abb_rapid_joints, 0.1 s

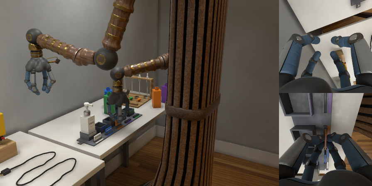R joints -29 -8 -18 87 -3 -80 -88, 329 55 61, 0 -1 -100, -71 70 0, 7, tips 0 -13 179, 14 1 179, 1 13 180, -14 -1 178. L joints 30 13 -20 95 5 -107 17, 614 363 281, 0 -1 -100, -91 -43 0, 50, tips 0 35 178, 34 0 179, 0 -35 179, -35 0 179. Torso joints 688. Base. Camera -549 1271 698, 49 -82 -30, -86 -52 0
T_ROB_R: MoveAbsJ [-29.3,-7.5,-17.8,87.1,-2.6,-80.0,-88.0], vmax, fine, tool0;
T_ROB_R: g_MoveTo 6.5;
T_ROB_R: Set_thumb [0.0,-13.1,179.1];
T_ROB_R: Set_index [13.7,0.9,178.7];
T_ROB_R: Set_middle [0.7,13.0,179.5];
T_ROB_R: Set_ring [-13.9,-0.6,178.2];
T_ROB_L: MoveAbsJ [29.9,13.4,-20.3,95.1,5.1,-107.4,16.6], vmax, fine, tool0;
T_ROB_L: g_MoveTo 49.9;
T_ROB_L: Set_thumb [0.0,35.0,178.5];
T_ROB_L: Set_index [34.5,0.0,178.6];
T_ROB_L: Set_middle [0.0,-34.5,178.7];
T_ROB_L: Set_ring [-34.6,0.1,178.6];
Set_torso [688.1];
Set_base [0.0,0.0,0.0];

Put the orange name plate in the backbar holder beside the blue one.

T_ROB_R: MoveAbsJ [-28.5,-8.4,-16.6,87.6,-0.5,-78.3,-90.4], vmax, fine, tool0;
T_ROB_R: g_MoveTo 0.0;
T_ROB_R: Set_thumb [0.0,-6.0,175.3];
T_ROB_R: Set_index [3.8,-3.9,172.9];
T_ROB_R: Set_middle [-2.1,2.9,174.3];
T_ROB_R: Set_ring [-7.0,3.2,174.3];
T_ROB_L: MoveAbsJ [29.9,13.4,-20.3,95.0,5.1,-107.4,16.6], vmax, fine, tool0;
T_ROB_L: g_MoveTo 50.7;
T_ROB_L: Set_index [34.6,0.0,178.4];
T_ROB_L: Set_middle [0.0,-34.7,178.4];
T_ROB_L: Set_ring [-34.7,0.0,178.4];
Set_base [-0.1,0.0,0.0];
